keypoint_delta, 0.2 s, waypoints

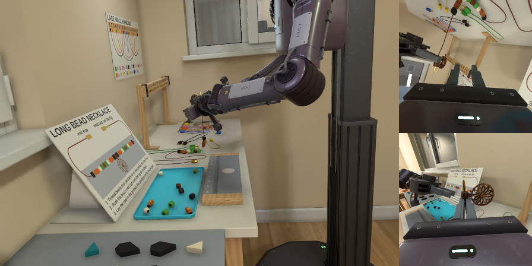R -4 201 1322, -77 -1 -64, -64 1 77, 4. L -50 215 1206, -37 29 88, -84 29 -45, 26. Base. Camera 417, -2 24 97, 100 8 0

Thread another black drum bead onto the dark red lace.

R500500500497500503503500496 L500505471489536471476529485 B500500500
